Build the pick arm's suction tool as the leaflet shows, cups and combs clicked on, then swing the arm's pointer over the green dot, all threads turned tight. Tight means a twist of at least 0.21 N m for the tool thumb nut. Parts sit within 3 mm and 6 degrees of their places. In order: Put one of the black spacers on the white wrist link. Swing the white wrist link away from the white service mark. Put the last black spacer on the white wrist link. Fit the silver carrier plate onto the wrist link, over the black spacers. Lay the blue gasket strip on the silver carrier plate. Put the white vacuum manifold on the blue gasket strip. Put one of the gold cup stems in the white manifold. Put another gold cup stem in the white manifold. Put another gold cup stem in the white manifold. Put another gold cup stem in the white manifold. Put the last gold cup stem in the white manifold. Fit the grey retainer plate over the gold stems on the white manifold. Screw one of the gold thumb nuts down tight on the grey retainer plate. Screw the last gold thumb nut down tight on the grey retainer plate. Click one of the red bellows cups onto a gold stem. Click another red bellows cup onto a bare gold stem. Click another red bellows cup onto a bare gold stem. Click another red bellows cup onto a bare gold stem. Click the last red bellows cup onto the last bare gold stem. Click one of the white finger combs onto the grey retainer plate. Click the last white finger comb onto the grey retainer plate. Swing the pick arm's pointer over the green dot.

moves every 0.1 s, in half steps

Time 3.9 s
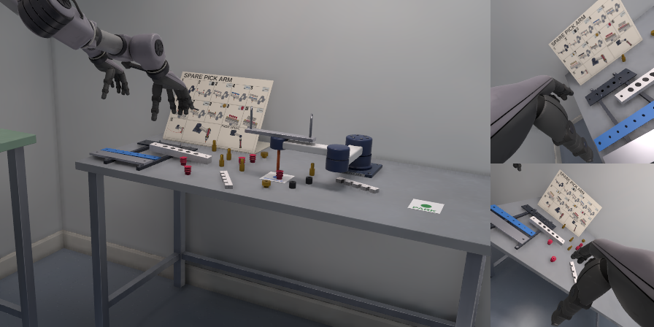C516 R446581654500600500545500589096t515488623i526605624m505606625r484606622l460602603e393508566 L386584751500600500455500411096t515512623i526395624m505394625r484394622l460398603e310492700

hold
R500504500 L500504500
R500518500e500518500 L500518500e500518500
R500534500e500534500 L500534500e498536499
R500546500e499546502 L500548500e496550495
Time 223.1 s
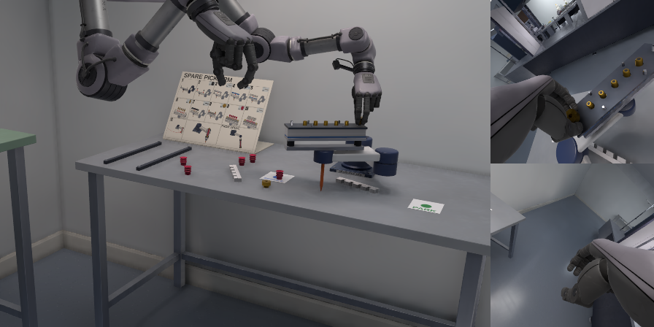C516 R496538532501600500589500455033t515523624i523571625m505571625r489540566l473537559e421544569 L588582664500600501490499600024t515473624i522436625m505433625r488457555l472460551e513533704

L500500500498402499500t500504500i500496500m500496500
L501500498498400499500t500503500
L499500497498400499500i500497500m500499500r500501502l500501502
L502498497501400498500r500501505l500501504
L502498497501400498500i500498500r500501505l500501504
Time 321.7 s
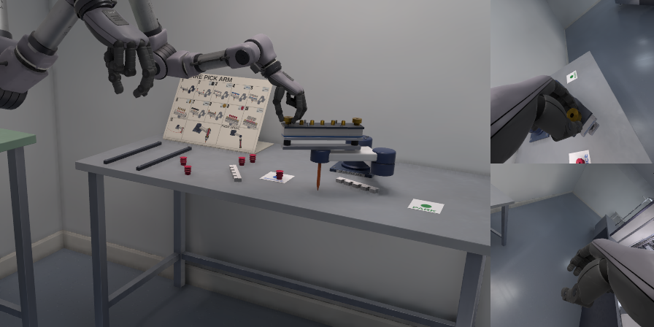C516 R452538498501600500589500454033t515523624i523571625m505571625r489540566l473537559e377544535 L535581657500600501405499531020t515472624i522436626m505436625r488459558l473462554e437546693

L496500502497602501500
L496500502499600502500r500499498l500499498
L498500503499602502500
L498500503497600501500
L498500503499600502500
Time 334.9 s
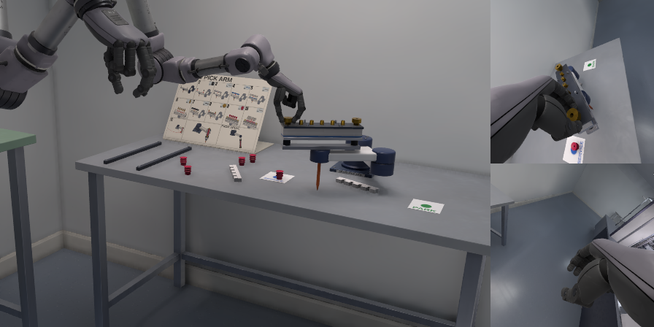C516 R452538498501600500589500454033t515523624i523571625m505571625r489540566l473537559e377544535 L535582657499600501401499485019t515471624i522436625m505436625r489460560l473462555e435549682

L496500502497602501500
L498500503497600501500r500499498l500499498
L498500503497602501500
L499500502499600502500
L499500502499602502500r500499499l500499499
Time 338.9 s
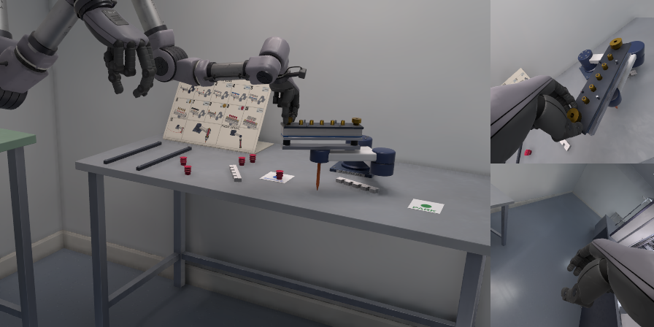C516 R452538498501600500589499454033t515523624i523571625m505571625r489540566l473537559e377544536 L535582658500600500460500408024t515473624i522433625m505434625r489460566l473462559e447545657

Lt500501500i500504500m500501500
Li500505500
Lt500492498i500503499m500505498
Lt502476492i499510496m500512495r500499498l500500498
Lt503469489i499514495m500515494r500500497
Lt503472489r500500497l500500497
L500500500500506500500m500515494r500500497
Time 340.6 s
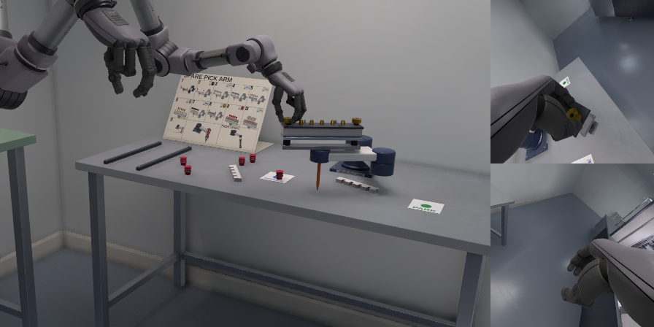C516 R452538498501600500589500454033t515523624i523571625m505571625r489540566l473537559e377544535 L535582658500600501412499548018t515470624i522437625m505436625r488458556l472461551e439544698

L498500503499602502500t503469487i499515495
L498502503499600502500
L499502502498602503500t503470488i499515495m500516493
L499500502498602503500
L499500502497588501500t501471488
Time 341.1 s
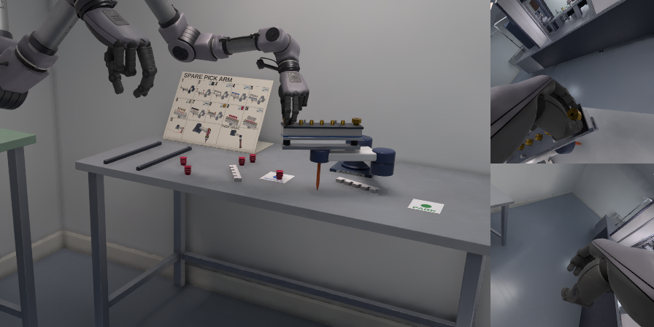C516 R452538498501600500589499454033t515523624i523571625m505571625r489540566l473537559e377545536 L535582658500600501487499599019t517470624i522436625m505436625r488457555l472460550e456534702

L499500502497572501500i499515495m500515493
L497500501499552502500
L498500499501536503500
L498500499502522501500
L498500499500512500500
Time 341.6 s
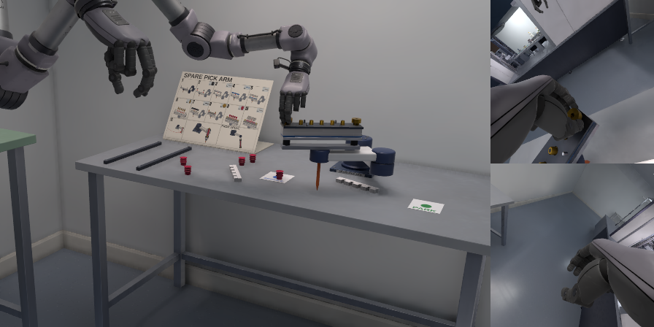C516 R452538498501600500589499454033t515523624i523571625m505571625r489540566l473537559e377545536 L535582658500600500531500595019t519470624i522436625m505437625r488457555l472460550e466531693

L498500499500506500500t497471488m500514494
hold
hold
Lt498485495i499508498m500507497
Lt501500500i500500501m500501500
Lt500501500i500499500m500499500
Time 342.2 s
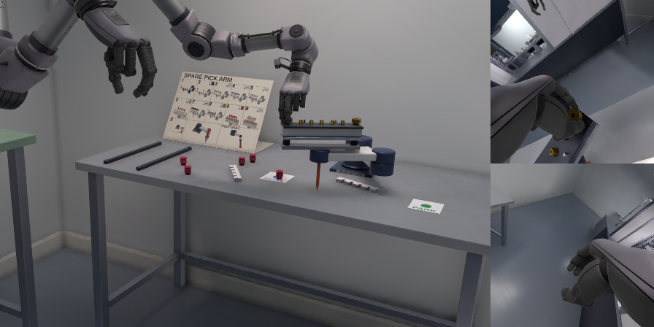C516 R452538498501600500589499454033t515523624i523571625m505571625r489540566l473537559e377544536 L535582658500600500533500594021t519472624i522435626m505437625r488457555l472460550e467531692

hold
Lt499500499i500499499m500499499
Lt499500500i500499500m500499500
Lt499504500i500495500m500495500r500500501
Lt497505500m500493500r500502505l500501504
Lt497504500m500495500r500501505
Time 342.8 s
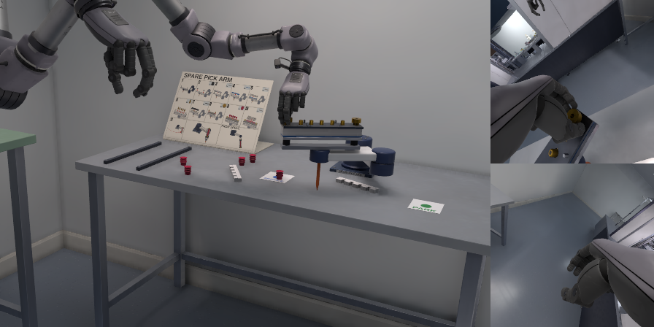C516 R452538498501600500589499454033t515523624i523571625m505571625r489540566l473537559e377544536 L534582658500600500533500594032t517477624i523430625m505430625r488458558l472460553e467531692

Lt497501500m500498500r500501505l500501504
Lr500501505l500501504
Lt499499500m500501500r500501505l500501504
Lr500501504l500501504
hold
hold
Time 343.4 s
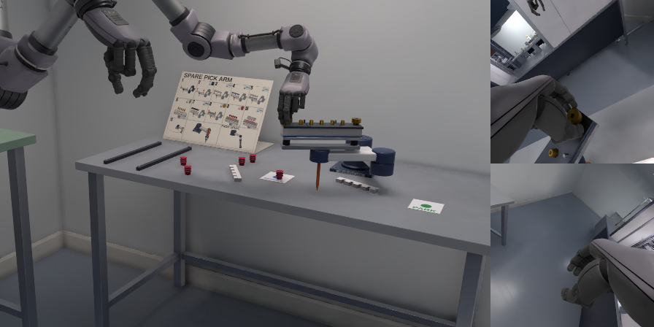C516 R452538498501600500589499454033t515523624i523571625m505571625r489540566l473537559e377544536 L534582658500600500533500594032t515477624i523430625m505430625r489460566l473462559e467531692

L499500502500470500500
L499502502500438500500
L496502502500426500500
L498500499500430500500
L498498499497456501500
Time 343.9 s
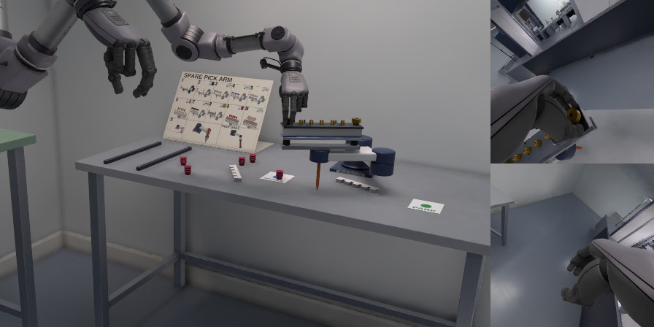C516 R452538498501600500589500454033t515523624i523571625m505571625r489540566l473537559e377544535 L534582658500600501485499599032t515477624i523430625m505430625r489460566l473462559e456534703

hold
hold
Lt500499500i500501500m500501500
Lt500495500i500505500m500504500
Lt500492500m500504500
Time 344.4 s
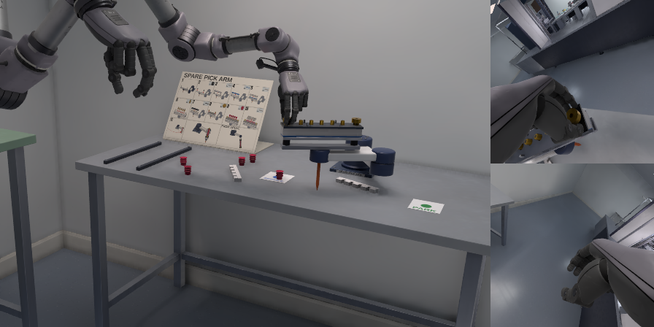C516 R452538498501600500589499454033t515523624i523571625m505571625r489540566l473537559e377544535 L534582658499600500478500598031t515476624i523430625m505431625r489460566l473462559e454534705

Lt500496500i500505500m500504500
Lt500496500i500505500m500499500
Lt501494498i500503499m500503499
Lt502478493i499510497m500511496r500500498l500500498
Lt503471489i499514495m500515494r500500497
L500500500500502500500l500500497
L500500500501520498500i499514495m500515494r500500497
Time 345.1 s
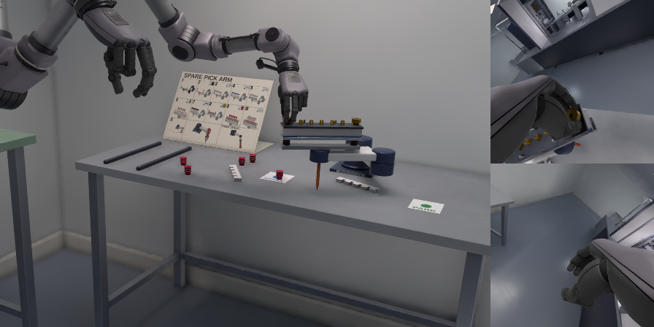C516 R452538498501600500589499454033t515523624i523571625m505571625r489540566l473537559e377544536 L534582658499600500478500598020t515469624i522436625m505433625r489460564l473462558e454534705

L500500500501540498500r500500497l500500498
L502500501500554500500l500500498
L502500501499558502500r500500497l500500498
L500500500500548500500t500470487i499516494m500516493l500499498
L500500500502534501500t499467485i499518494m500517493r500499497l500499498
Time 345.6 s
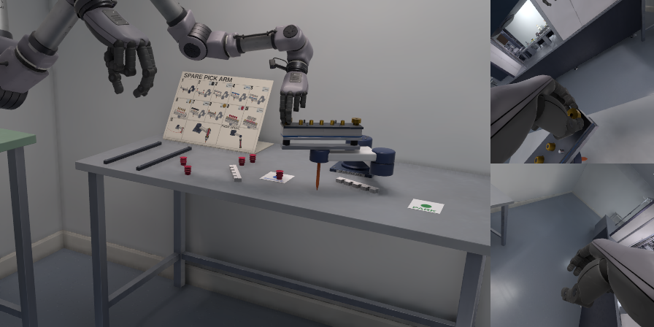C516 R452538498501600500589499454033t515523624i523571625m505571625r489540566l473537559e377545536 L534582659500600499519501598017t520468624i522436625m505435625r489460559l473462554e464531696

L500500500502522501500t498464482i498520493m500518492l500499498
L500500500500514500500r500499498l500499498
Lt496465483m500517492r500499499
Lt495468485i499519493m500516493r500499499l500499499
Lt493470486i499517493m500515493r500499499
Lt493472487i499516494m500513494r500499499
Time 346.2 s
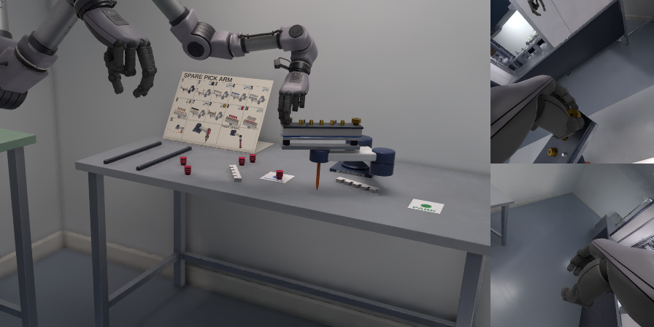C516 R452538498501600500589499454033t515523624i523571625m505571625r489540566l473537559e377544536 L534582659500600500533500594016t521467624i522436625m505436625r488458556l472460551e466531693

Lt492473488i499515494
Lt491473489i499515495m500512495
Lt493480492i499511496m500510496
Lt498493498i500504499m500504499
Lt501500500i500499500m500501500
Lt500501500m500499500
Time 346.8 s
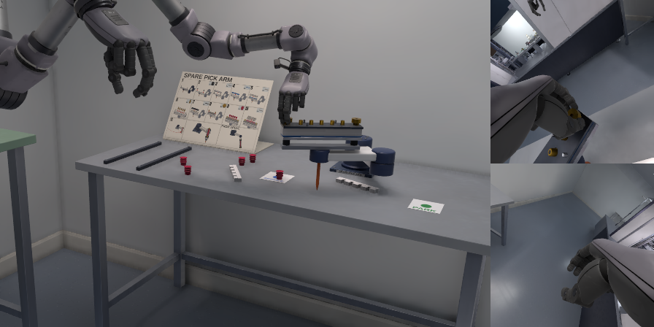C516 R452538498501600500589499454033t515523624i523571625m505571625r489540566l473537559e377544536 L534582659500600500533500594019t522469624i522435625m505435625r488457555l472460551e466531693

L500500500i500499500
Lt499500500m500499500
Lt499502500i500497500m500497500
Lt497507500i500495500m500494500r500501503l500501502
Lt494508500m500494500r500501505l501502505
Lt495505500i500498500m500498500r500501506l501502506
Lt497501500m500501500r500501506l500501505
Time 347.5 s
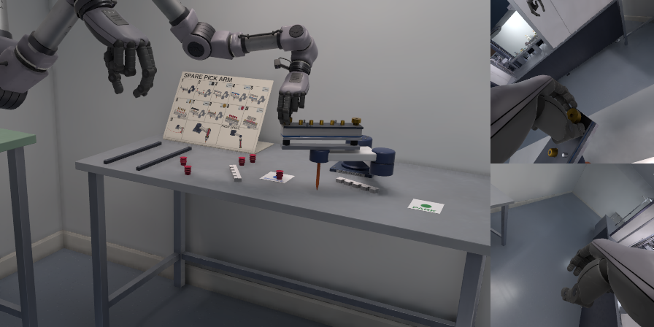C516 R452538498501600500589499454033t515523624i523571625m505571625r489540566l473537559e377544536 L534582659500600500534500594033t517477624i523430625m505428625r488458560l473462556e467531692

Lr500501505l500500503
Lr500501504l500500502
Lt499500500
hold
L500498500
L500488500
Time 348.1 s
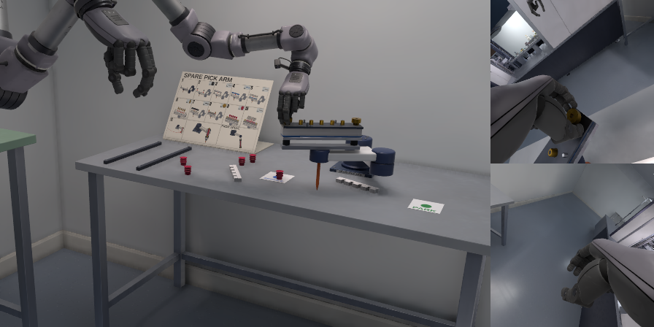C516 R452538498501600500589499454033t515523624i523571625m505571625r489540566l473537559e377544536 L534582659500600500534500594032t515477624i523430625m505430625r489460566l473462559e467531693

L499476502
L500462504500496500500
L501454510502490501500t500503500i500497500m500497500
L500462521500480500500
L499474530500472500500
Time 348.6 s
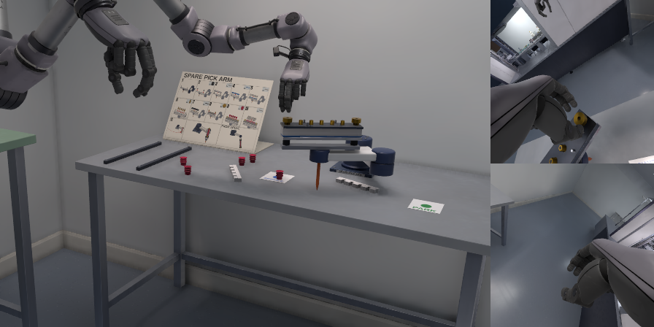C516 R452538498501600500589499454033t515523624i523571625m505571625r489540566l473537559e377544535 L534572661500600500526500597036t515479624i523427625m505427625r489460566l473462559e465528700

L498488536499468502500
L499498534499466502500
L499508534498464499500
L499514534498466499500
L499522537500466500500
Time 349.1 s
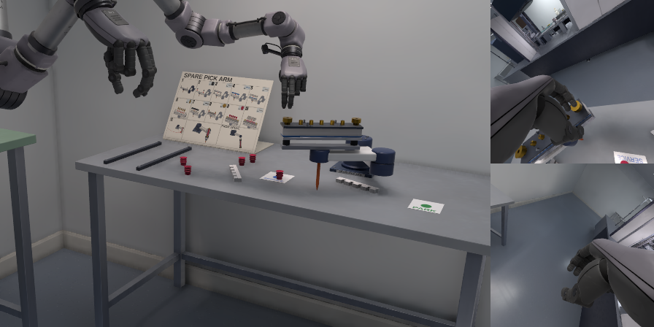C516 R452538498501600500589499454033t515523624i523571625m505571625r489540566l473537559e377544535 L534572669500600500497500600038t515480624i523427625m505427625r489460566l473462559e458524716

L500526535500464500500
L498534536500464500500
L498538536499466497500
L499546534499466497500
L499554534500466500500
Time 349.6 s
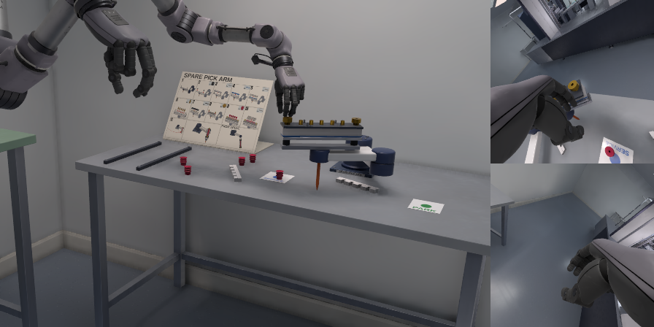C516 R452538498501600500589499454033t515523624i523571625m505571625r489540566l473537559e377544535 L533580679500600500465500594038t515480624i523427625m505427625r489460566l473462559e450521725

L498564531500466500500
L500572532501468498500
L499582530501470498500
L499588525500474500500
L498598520500480500500
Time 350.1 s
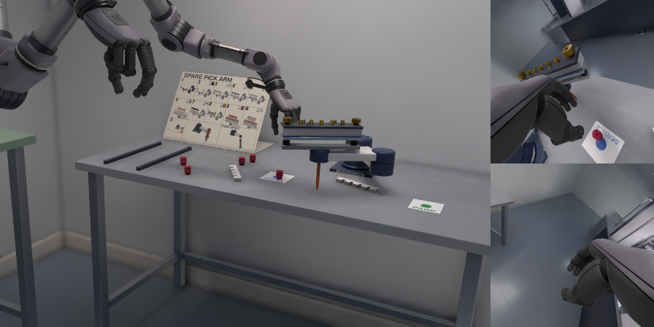C516 R452538498501600500589499454033t515523624i523571625m505571625r489540566l473537559e377544536 L533600688500600499439500579038t515480624i523427625m505427625r489460566l473462559e444529720

L498598515503486499500
L499588509503492499500
L499568502501496498500
L501540498
L500520500
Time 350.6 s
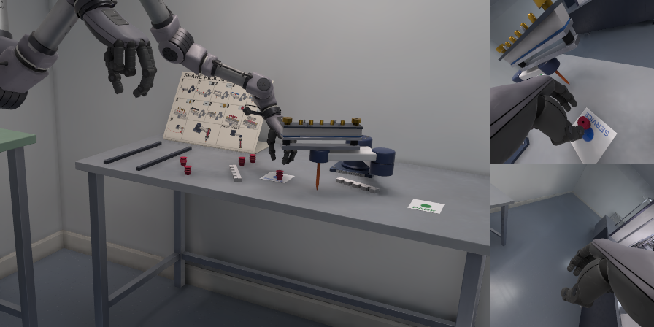C516 R452538498501600500589499454033t515523624i523571625m505571625r489540566l473537559e377545536 L533623690500600499431500573038t515480624i523427625m505427625r489460566l473462559e447536708

L502508501
hold
hold
hold
hold
L500512500
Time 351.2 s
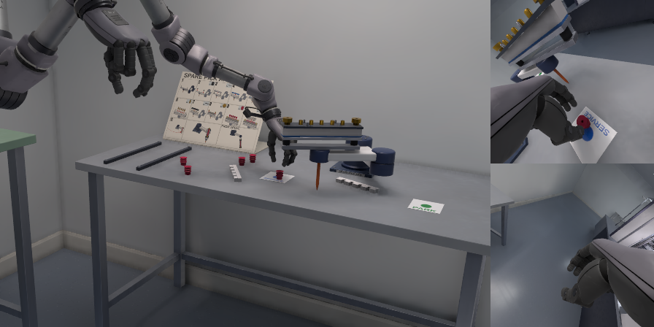C516 R452538498501600500589499454033t515523624i523571625m505571625r489540566l473537559e377544536 L533624690500600500431500573038t515480624i523427625m505427625r489460566l473462559e447536707

L498526499
L499532497500498500500
L501534498
L500530500
L500522500
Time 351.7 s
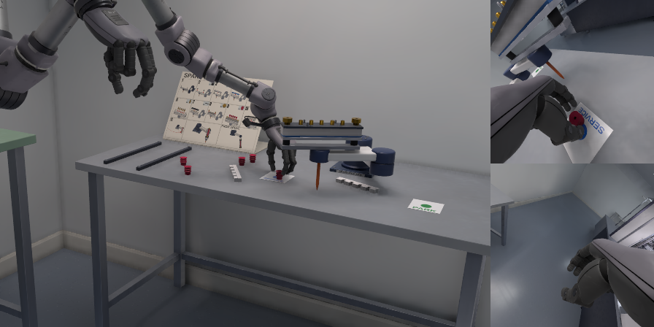C516 R452538498501600500589499454033t515523624i523571625m505571625r489540566l473537559e377545536 L533632690500600500431500572038t515480624i523427625m505427625r489460566l473462559e452537700

L500510500
L500504500
hold
hold
Lt500498500i500501500m500501500
Lt500495500i500504500m500505500
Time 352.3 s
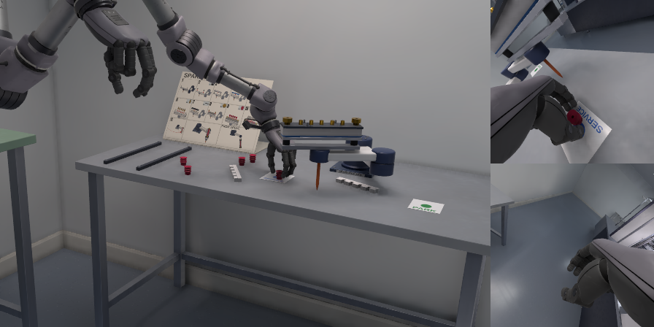C516 R452538498501600500589499454033t515523624i523571625m505571625r489540566l473537559e377544536 L533633690500600500431500572036t515479624i523427625m505427625r489460566l473462559e454537699

hold
Lt500496500i500504500m500505500
Lt500497500i500504500m500505500
Lt500497500i500504500m500505500
Lt500497500i500504500m500505500
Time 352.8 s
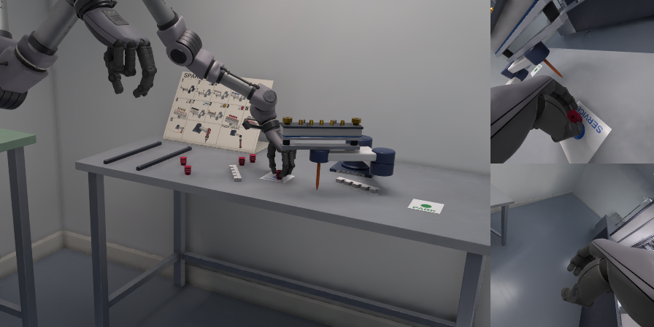C516 R452538498501600500589499454033t515523624i523571625m505571625r489540566l473537559e377544536 L533633690500600500431500572023t515473624i522434625m505436625r489460566l473462559e454537699

Lt500497500i500504500m500505500
Lt500501500i500504500m500500499
Li500505500m500499499
Li500505500m500499500
Li500505500
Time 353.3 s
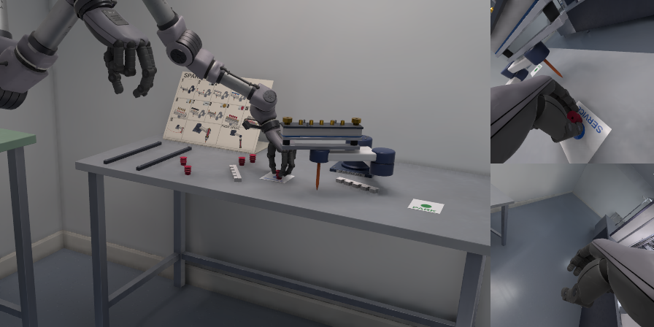C516 R452538498501600500589499454033t515523624i523571625m505571625r489540566l473537559e377544536 L533633690500600500431500572021t515474624i522440625m505436625r489460566l473462559e454537699

Li500505500m500499500
Lt500496499i500502499m500502499
Lt501488497i500504498m500505498r500500498l500500498
Lt501486497i500505498m500507498r500500497
Lt501487497i499506498m500507498l500500497
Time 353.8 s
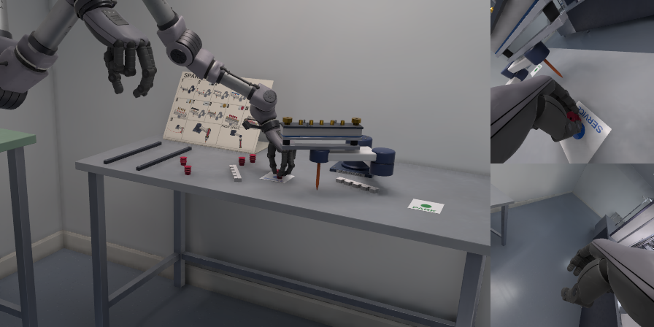C516 R452538498501600500589499454033t515523624i523571625m505571625r489540566l473537559e377544536 L533633690500600500431500572014t515470623i521443625m505437625r489460564l473462557e454537699

Lt501486496i499508497m500508497r500500497
Lt501484495i499509496m500509496r500500497l500500498
Lt502484495m500509496l500500498
Lt502484495i499507498m500510496r500500497l500500498
Ll500499498
